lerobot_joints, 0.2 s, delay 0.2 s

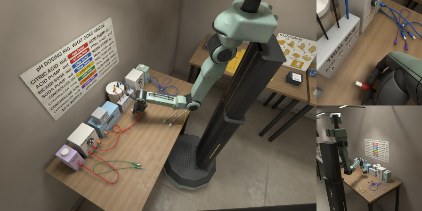R joints -11 3 102 -17 -101 121, 539 36 924, 35 32 -88, -25 -87 -41, 1, tips 23 41 128, 25 68 131, 8 54 75, -13 51 67. Torso joints 807. Base. Camera 260 764 1976, 9 -62 -78, -98 -18 3
{"j1.pos": -11.2, "j2.pos": 3.3, "j3.pos": 102.3, "j4.pos": -17.3, "j5.pos": -101.0, "j6.pos": 120.6, "grip.pos": 1, "thumb_x.pos": 22.9, "thumb_y.pos": 40.7, "thumb_z.pos": 128.0, "index_x.pos": 25.3, "index_y.pos": 67.9, "index_z.pos": 131.5, "middle_x.pos": 8.3, "middle_y.pos": 54.3, "middle_z.pos": 75.2, "ring_x.pos": -13.4, "ring_y.pos": 51.4, "ring_z.pos": 67.3, "t1.pos": 806.6, "forward.pos": 0.0, "left.pos": 0.0, "turn_left.pos": 0.0}

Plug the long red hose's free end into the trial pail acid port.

{"j1.pos": -9.7, "j2.pos": 4.9, "j3.pos": 97.4, "j4.pos": -16.5, "j5.pos": -98.6, "j6.pos": 125.2, "grip.pos": 0, "thumb_x.pos": 24.9, "thumb_y.pos": 48.2, "thumb_z.pos": 125.5, "index_x.pos": 25.8, "index_y.pos": 60.4, "index_z.pos": 127.0, "middle_x.pos": 8.4, "middle_y.pos": 54.1, "middle_z.pos": 75.0, "ring_x.pos": -13.4, "ring_y.pos": 50.8, "ring_z.pos": 67.6, "t1.pos": 806.6, "forward.pos": 0.0, "left.pos": 0.0, "turn_left.pos": 0.0}
